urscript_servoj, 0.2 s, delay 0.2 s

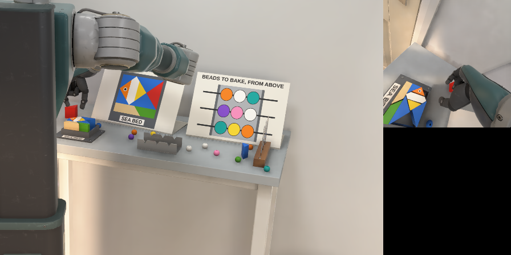R joints 68 31 -74 76 86 -56 -25, 630 -32 73, 0 0 -100, 46 89 -1, 23, tips 15 20 125, 15 73 126, 6 44 72, -10 41 64, -22 40 57. Torso joints 726. Base. Camera -1081 -189 606, 94 -12 -33, -11 -99 6
servoj([1.1866, 0.5490, -1.2848, 1.3209, 1.4930, -0.9704, -0.4441])
rq_move(193)
set_thumb([0.015, 0.020, 0.125])
set_index([0.015, 0.073, 0.126])
set_middle([0.006, 0.044, 0.072])
set_ring([-0.010, 0.041, 0.064])
set_little([-0.022, 0.040, 0.057])
set_torso([0.726])
set_base([0.000, 0.000, 0.0000])

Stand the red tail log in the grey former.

servoj([1.2330, 0.3298, -1.2591, 0.8877, 1.5532, -0.9551, -0.6056])
set_middle([0.006, 0.044, 0.074])
set_ring([-0.010, 0.041, 0.066])
set_little([-0.021, 0.040, 0.059])
set_torso([0.727])
